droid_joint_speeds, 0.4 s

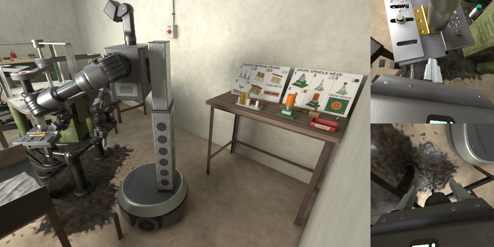R joints 58 14 -122 77 -35 -22 90, 419 -113 519, 8 13 -99, -86 51 0, 81. L joints 67 15 -104 83 -31 -47 -60, 620 44 704, 62 -17 -76, -27 -96 0, 0. Torso joints 686. Base. Camera -316 1129 1330, 5 -90 -44, -100 -5 0

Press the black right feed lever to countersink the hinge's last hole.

[0.09, 0.06, 0.06, 0.21, -0.12, -0.08, 0.10, 0.26, 0.00, 0.01, 0.00, 0.02, 0.00, -0.01, 0.00, 1.00, 0.001, 0.000, 0.000, 0.000]
